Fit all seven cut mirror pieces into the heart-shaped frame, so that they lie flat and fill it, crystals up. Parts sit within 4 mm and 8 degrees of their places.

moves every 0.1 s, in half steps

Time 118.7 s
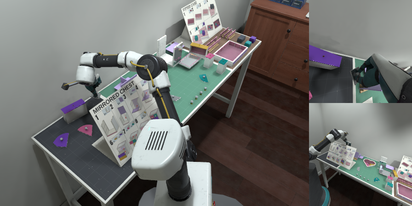C545 R430714483523597508463501593002t515534624i516559625m507544565r490542558l478541553e502641438

R498494490
hold
hold
hold
B500499500
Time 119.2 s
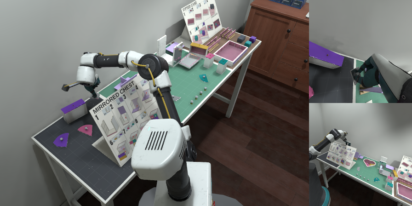C545 R429714482523597509460501591002t515534624i516559625m507544565r490542558l478541553e503640438

B498497500
B496493500
B494489500
B492485500
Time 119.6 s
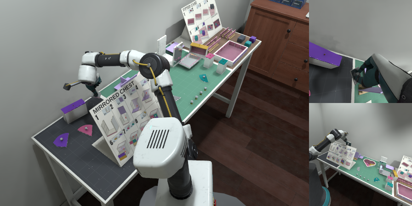C545 R431714485523597509460501591002t515534624i516559625m507544565r490542558l478541553e505640441

B490481499
B488478499
B486475500
B485472500
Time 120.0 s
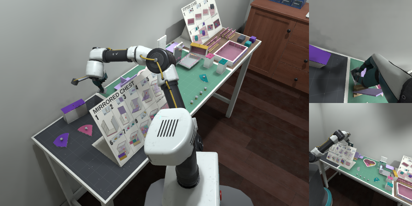C545 R437714493523597509460501592002t515534624i516559625m507544565r490542558l478541553e512640450

B483469499
B482467499
B480464499
B479462499
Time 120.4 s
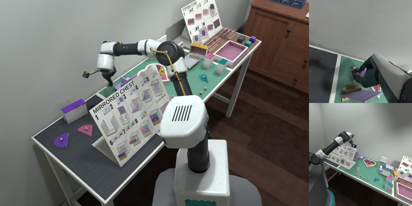C545 R448714507523597509460501592002t515534624i516559625m507544565r490542558l478541553e522640463

B479460499
B478459499
B477457499
B477457499
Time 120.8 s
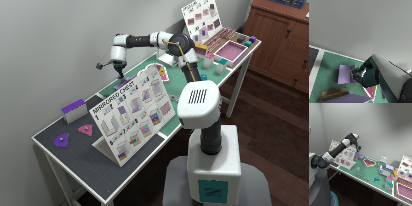C545 R461714524523597509460501592002t515534624i516559625m507544565r490542558l478541553e534640480

B476457499
B476456499
B477457499
B477457499
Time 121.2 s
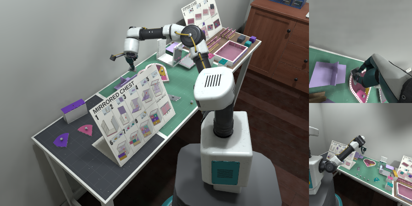C545 R475714542523597509461501592002t515534624i516559625m507544565r490542558l478541553e547640497

B477457500
B477458499
B478460499
B479462499
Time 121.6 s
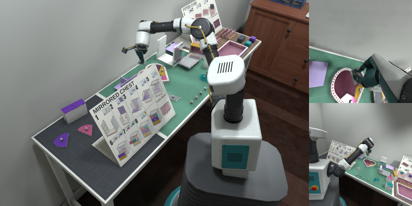C545 R487714559523597509461501592002t515534624i516559625m507544565r490542558l478541553e560640514

B481465499
B482467499
B483469500
B485472500
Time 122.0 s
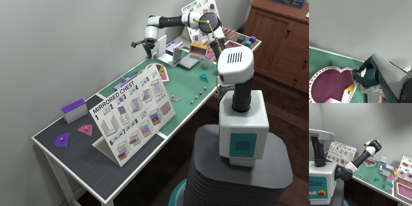C545 R498714572523597509461501592002t515534624i516559625m507544565r490542558l478541553e571640527

B487476499
B488478499
B490482500
B493486500
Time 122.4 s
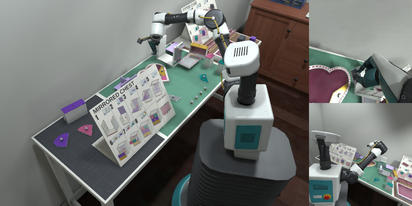C545 R505714581523597509461501592002t515534624i516559625m507544565r490542558l478541553e577640536

B495489500
B496493500
hold
hold
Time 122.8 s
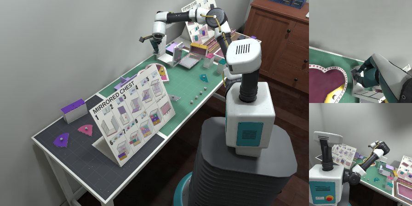C545 R507714584523597509461501592002t515534624i516559625m507544565r490542558l478541553e580640539

hold
hold
hold
hold
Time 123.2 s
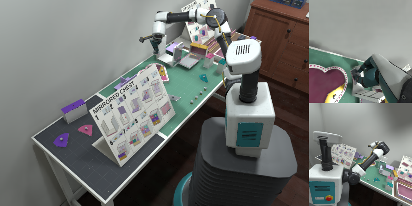C545 R507714584523597509461501592002t515534624i516559625m507544565r490542558l478541553e580640539

hold
hold
R503500492500494500500
R503506486500486500500
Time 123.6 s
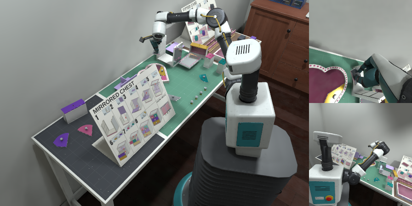C545 R507714584523597509461501592002t515534624i516559625m507544565r490542558l478541553e580640539

R504516472500476500500
R503522462501470502500
R503528451501466502500
R503530446500464500500
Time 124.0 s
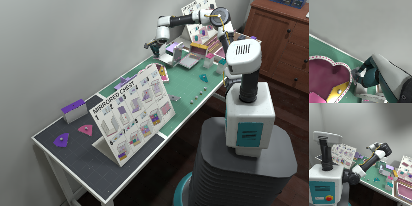C545 R507719577520597514443500582002t515534624i516559625m507544565r490542558l478541553e585641541

R504532444500462500500
R504532444500462500500
R503532446500462500500
R502532447499464503500
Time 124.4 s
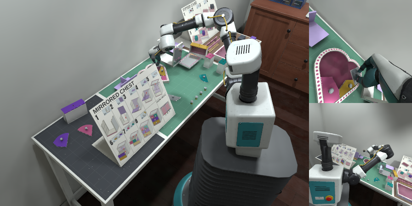C545 R507727567516597519423500564002t515534624i516559625m507544565r490542558l478541553e590642544

R502530454499468503500
R503524462500472500500
R502516475500478500500
R502510484500486500500
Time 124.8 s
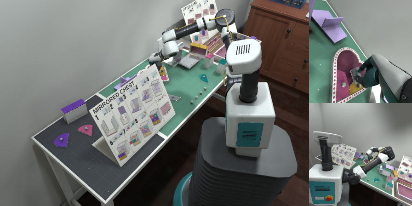C545 R507732560512597522412500548002t515534624i516559625m507544565r490542558l478541553e592645546

R501504493500494500500
R500498496500498500500
hold
hold
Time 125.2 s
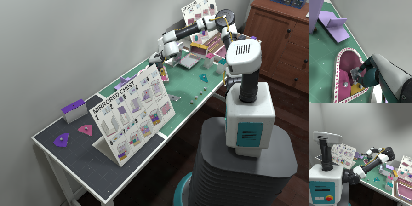C545 R507733558511597522410500544002t515534624i516559625m507544565r490542558l478541553e592646547

hold
R504502498500504500500
R504510500500510500500
R503514501500512500500
